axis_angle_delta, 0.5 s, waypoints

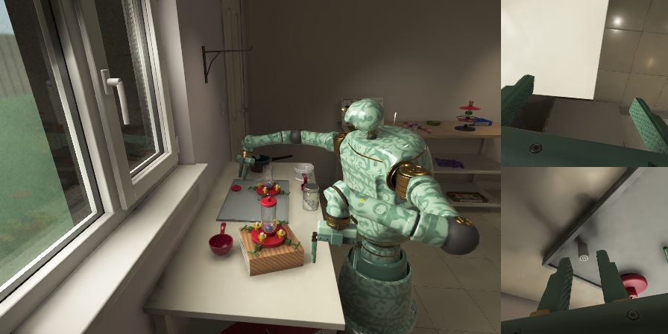R 590 -547 843, 28 20 -94, -58 82 0, 29. L 460 380 934, 6 11 -99, -90 44 0, 110. Base. Camera 826 1015 1525, -17 -91 -37, -98 20 -4

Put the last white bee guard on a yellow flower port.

right position: 0.0 0.0 -0.8; gripper: 0.7
left position: 0.0 0.0 0.0
base: 0.0 0.0 0.0
